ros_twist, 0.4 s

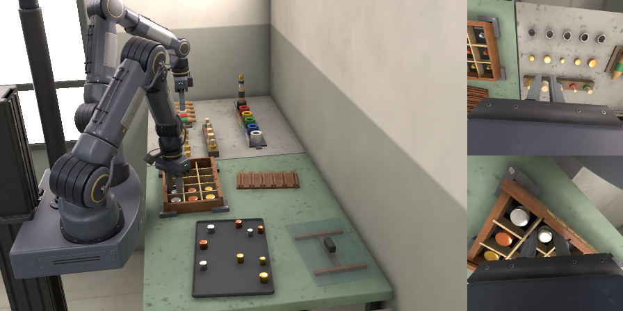R 274 152 34, 0 0 -100, -71 71 0, 29. L 324 518 185, 0 0 -100, 0 100 0, 14. Base. Camera 291 -1314 840, 11 90 -43, 99 -13 -3

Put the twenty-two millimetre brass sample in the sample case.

right_twist: {linear: {x: 0.001, y: 0.000, z: 0.021}, angular: {x: 0.00, y: 0.00, z: 0.00}}
right_gripper: {position: 0.029}
left_twist: {linear: {x: 0.000, y: 0.000, z: 0.000}, angular: {x: 0.00, y: 0.00, z: 0.00}}
left_gripper: {position: 0.014}
cmd_vel: {linear: {x: 0.000, y: 0.000}, angular: {z: 0.000}}
